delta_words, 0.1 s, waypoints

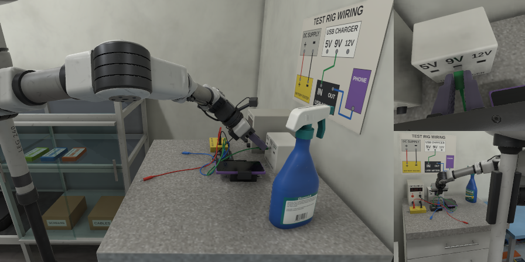R 214 296 694, 74 67 -1, -1 0 -100, 15. Base. Camera 373, 0 34 94, 100 0 0

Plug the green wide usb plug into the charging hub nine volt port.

R right 8 close 14 B500500500
